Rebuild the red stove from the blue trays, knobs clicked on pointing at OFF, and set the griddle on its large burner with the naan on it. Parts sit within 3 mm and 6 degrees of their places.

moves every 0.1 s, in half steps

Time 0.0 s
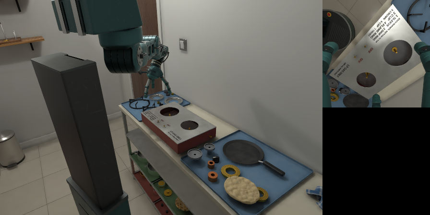C527 R479627554500600500571500571148t500416653i573542653m427542653e479549505

hold
Rt500498499i502501499m498501499
Rt500491495i508505495m492505495
Rt500483489i515509490m485509490
Rt500480486i518511487m482511487
Rt500484488i515509489m485509489
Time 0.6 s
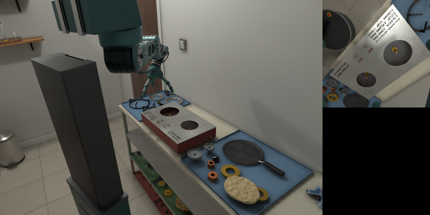C527 R479627554500600500571500571148t500397640i589551642m411551642e479549505

Rt500492493i509505493m491505493
hold
hold
Rt500503503
R500502500t500509507i494496503m506496503
R500506500t500514511i489494508m511494508
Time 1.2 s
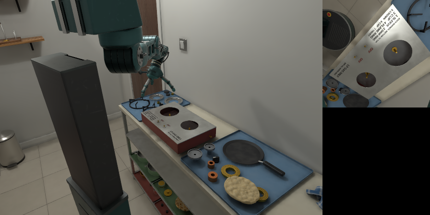C527 R479627554500600500571500571148t500395639i593554638m407554638e479549505

Rt500512509i489494507m511494507
Rt500510507i491495507m509495507
Rt500509506i491495507m509495507
Rt500509505i490494507m510494507
Rt500508503i489493505m511493505
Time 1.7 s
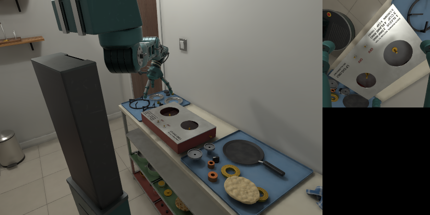C527 R479627554500600500571500571148t500413651i578545649m422545649e479550505

Rt500508501i488493503m512493503
R498500501502498499500t500506500i491495501m509495501
R495500507504494500500i490494500m510494500
R485500514507486501500t500503500i490494500m510494500
R476500523512476501500t500507500i490494500m510494500
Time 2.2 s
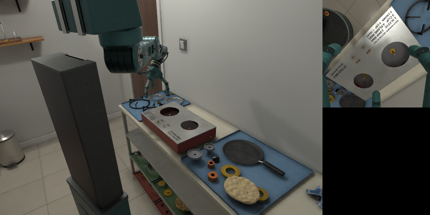C527 R477627556500600503567498574129t500422652i561535652m439535652e478550505

R466498530517468498500t500510500i489494500m511494500
R458496537520462499500t500510500i489494500m511494500
R447494542522452500500t500509500i489494500m511494500
R435494544524444499500t500508500i489494500m511494500
R422490545526438498500t500509500i489494500m511494500
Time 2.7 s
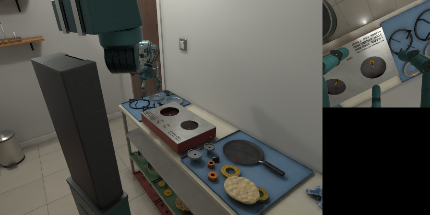C527 R465626566495598521534482592094t500437653i545526652m455526652e468554506

R411486542526430498500t500509500i490494500m510494500
R403484535526424498500t500510500i490494500m510494500
R394480528525418496500t500510500i490494500m510494500
R388480518524416495500t500511500i490494500m510494500
R385478506521412494500t500512500i490494500m510494500
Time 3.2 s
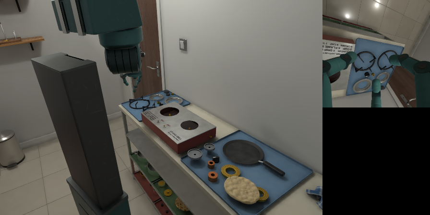C527 R438622575477591534467460586060t500453653i530517652m470517652e452557505

R386478494518410491500t500512500i496497500m504497500
R387476485516408488500t500512500i496498500m504498500
R393478473513410485500t500512500
R400478465512412483500t500503499i494497498m506497498
R410478458508414480500t500513495i481489491m519489491
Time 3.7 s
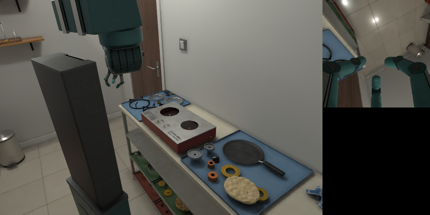C527 R409616569464591520412460527038t500470652i522513652m478513652e435562500

R423480453506420477500t500504500i501500500m499500500
R434480452505424475500t500509498i493496497m507496497
R443482453504430476500t500498502i510506504m490506504
R453480454501436475500
R463480458501444475500t500496502
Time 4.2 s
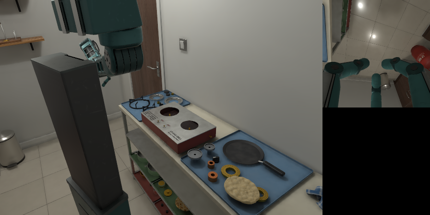C527 R392611556478597504409481463030t500476651i520511651m480511651e421566492

R471480463502450477500
R477482467503458479500
R484484472501466479500
R488488477501472484500
R492490484501480488500
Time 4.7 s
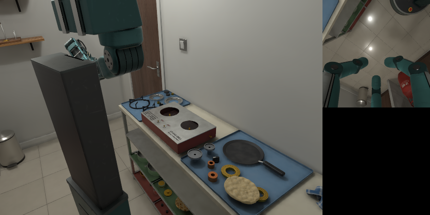C527 R387606548496600500427498432036t500474652i523513652m477513652e414569486

R495494489498488492500
R497496495498494496500
hold
hold
hold
B500500497
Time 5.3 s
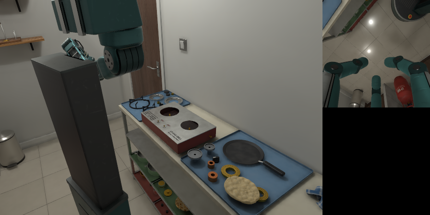C527 R386605547500600500431500428036t500474652i523513652m477513652e412569485

B500500492
B500500484
B500500477
R503500501 B500500470
B500500464
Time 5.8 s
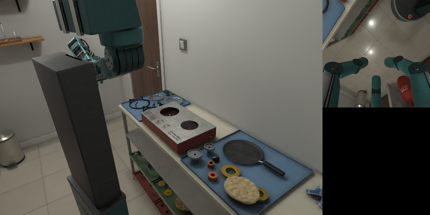C527 R395605550500600500427500432036t500474652i523513652m477513652e417569487

R503500501 B500500458
B500500452
R502498499 B500500447
R502498499 B501500442
B501500436
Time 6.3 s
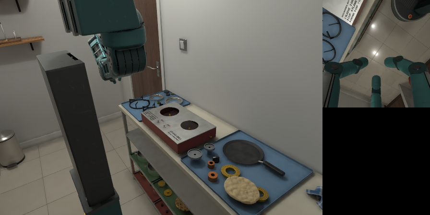C527 R422605557500600500416500446036t500474652i523513652m477513652e432569491

R503500501 B500500432
B500500428
B500500424
R501500497 B500500421
B500500418
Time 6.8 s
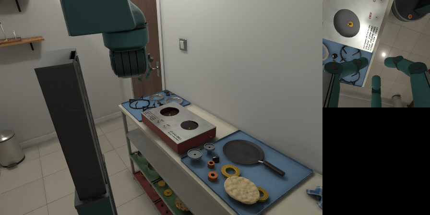C527 R464605559500600500404500471036t500474652i523513652m477513652e456569492

B501500416
B501500414
B500500413
B500500413
B500500412
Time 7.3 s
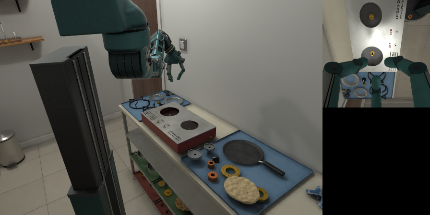C527 R510605546499600500400499502036t500474652i523513652m477513652e482570485

B501500413
B500500414
B500500416
B500500417
B501500421
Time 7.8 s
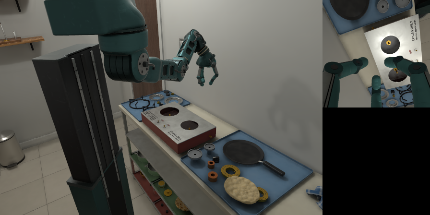C527 R550605520499600500406499533036t500474652i523513652m477513652e505570471

B501500424
B500500428
B500500431
B500500436
R498498501 B500500441
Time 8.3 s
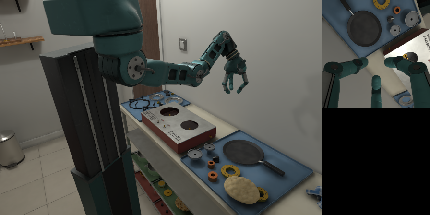C527 R576605489500600500417499556036t500474652i523513652m477513652e519570454

B500500446
B500500452
R498500501 B501500458
R499500503 B501500465
B500500471
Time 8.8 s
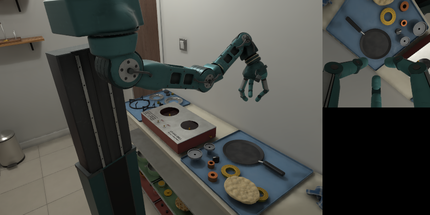C527 R588605466500600500428500570036t500474652i523513652m477513652e526569441

B500500477
B500500484
R497500504 B500500491
B499500497
B495500498
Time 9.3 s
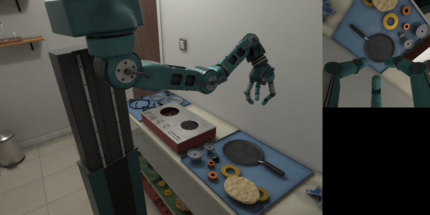C527 R591605460500600500432500573036t500474652i523513652m477513652e528569437

B489500497
B481500495
B475500493
B468500490
B462501488
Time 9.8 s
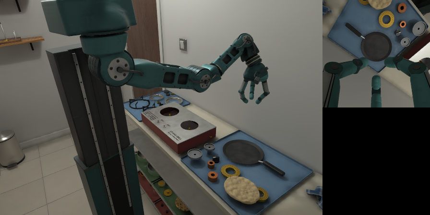C527 R585605464500600500434499575036t500474652i523513652m477513652e521569444

B456501487
B451501487
B446501486
B441501483
B437501482
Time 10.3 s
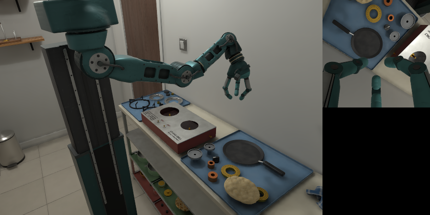C527 R571605477500600500438499578036t500474652i523513652m477513652e506569460

B434501481
B431501480
R501500497 B428502479
B427502478
B426502479
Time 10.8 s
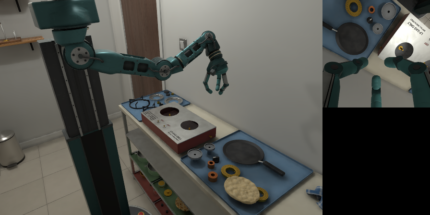C527 R553605496500600500444500583036t500474652i523513652m477513652e487569484

B425501480
B425501479
B426502478
B428502477
B430502480
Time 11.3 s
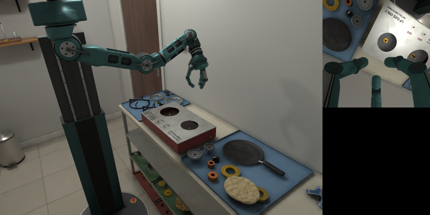C527 R534605518500600500451500587036t500474652i523513652m477513652e468569511

B433501482
R502500499 B437501483
B441501483
B445501483
B449501485
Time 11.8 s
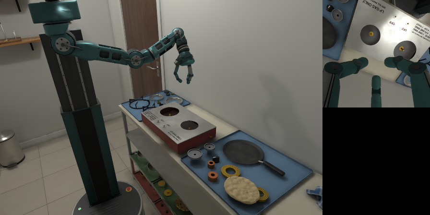C527 R521605538500600500457500590036t500474652i523513652m477513652e454569535

B455501487
B461501489
B467500492
R503502496500500500500 B473500494
B480500494
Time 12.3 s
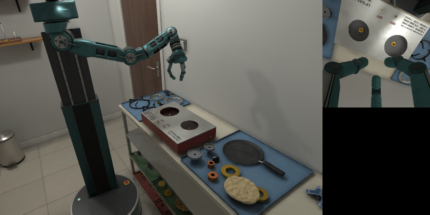C527 R513605550500600500460500592036t500474652i523513652m477513652e446569550

R501500497 B487500494
B493500497
B498500503
B500500513
B499500526
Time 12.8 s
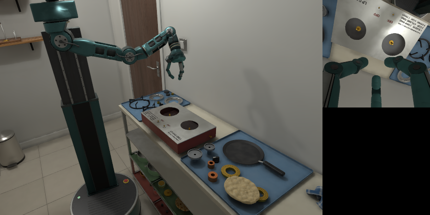C527 R512605554500600500460500592036t500474652i523513652m477513652e445569554

R499500503 B498500540
R497500508 B498500552
B497500562
B497500569
R500500500 B496500575
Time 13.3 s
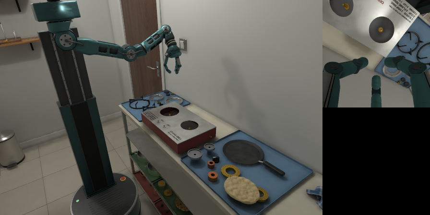C527 R508605586500600500443500582036t500474652i523513652m477513652e442569572

B497500577
B496500578
R498498501 B497500576
B496500573
B497500567
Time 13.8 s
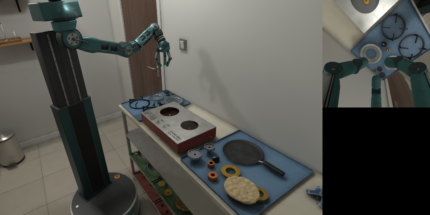C527 R491605627500600500422500563036t500474652i523513652m477513652e432569596

B497500558
R501500497 B498500548
R503500496 B498500536
B499500524
R503500496
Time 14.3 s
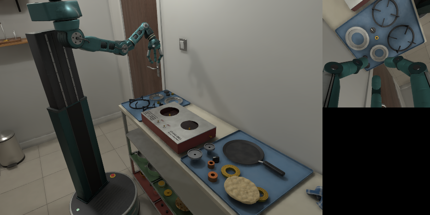C527 R477605648500600500413500549036t500474652i523513652m477513652e423569608

R503500496
hold
hold
hold
hold
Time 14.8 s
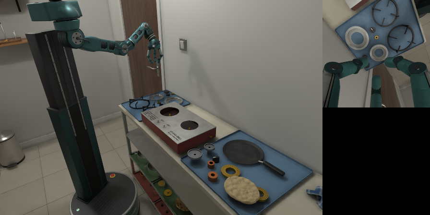C527 R477605648500600500413500549036t500474652i523513652m477513652e424569608

R500500500
R504500500
R506500499
R506498499
R504498500
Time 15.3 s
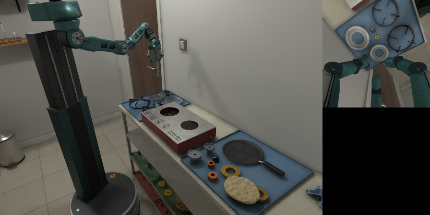C527 R478605648500600500413500549036t500474652i523513652m477513652e424568608

R504498500
R503500501
hold
hold
hold
R499502498
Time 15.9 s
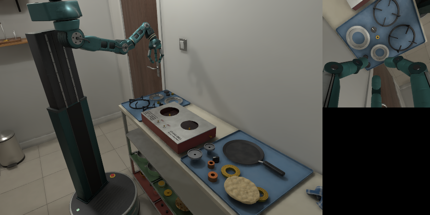C527 R479605648500600500413500549036t500474652i523513652m477513652e425567608

R499508498e500508500
R500516500e500516500
R500524500e501524502
R500530500e500532500
R500538500e500538500
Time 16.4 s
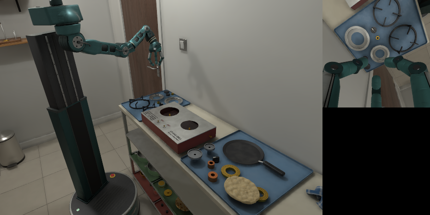C527 R479611648500600500413500549036t500474652i523513652m477513652e424572608

R500548500e500544500
R500554500e499548498
R499550498e499546498
R500536500e500538500
R500536500e500538500
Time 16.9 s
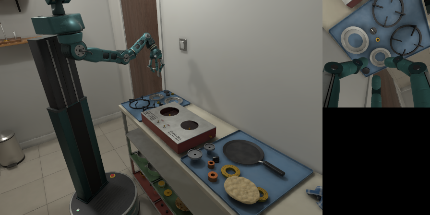C527 R479623648500600500413500549036t500474652i523513652m477513652e424584607

R500538500e500538500
R500538500e500538500
R500538500e500540500
R500540500e500542500
R499542498e500544500
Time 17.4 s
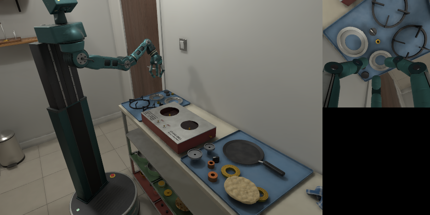C527 R479634648500600500413500549036t500474652i523513652m477513652e424595607

R500540500e500540500
R500540500e500540500
R500542500e500542500
R499542498e500542500
R500536500e500538500
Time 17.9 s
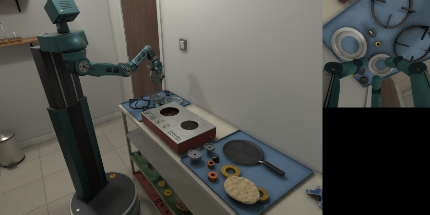C527 R479645648500600500413500549036t500474652i523513652m477513652e424606607

R500538500e500540500
R500540500e500540500
R499540498e500540500
R500536500e500538500
R500540500e500540500
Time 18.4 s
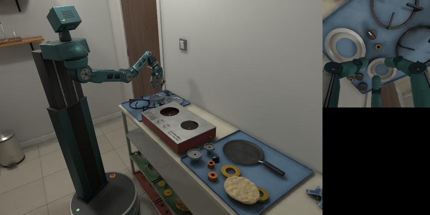C527 R479656648500600500413500549036t500474652i523513652m477513652e424616607

R500538500e500540500
R500542500e500542500
R500542500e500542500
R500542500e500542500
R500540500e500542500
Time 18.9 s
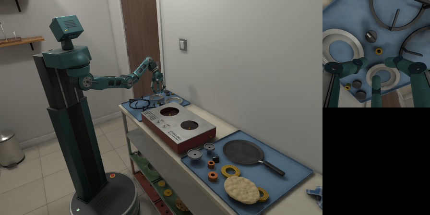C527 R479667648500600500413500549036t500474652i523513652m477513652e424627608

R499542498e500544500
R499540498e500542500
R500540500e500540500
R500538500e501538502
R500532500e501536502
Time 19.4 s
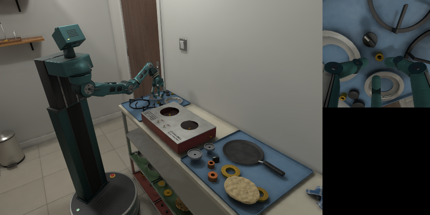C527 R479678648500600500413500549036t500474652i523513652m477513652e424638608

R500522500e501530502
R500514500e501518502
hold
hold
hold
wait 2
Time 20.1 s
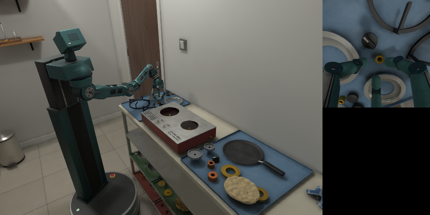C527 R479680648500600500413500549036t500474652i523513652m477513652e425642608

R496508500
R492514502
R490522503
R490530503
R494536501
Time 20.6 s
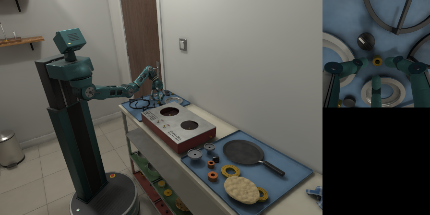C527 R477684649500600500413500549036t500474652i523513652m477513652e423645607

R498534501
R500524500
R499518498
hold
R500502500
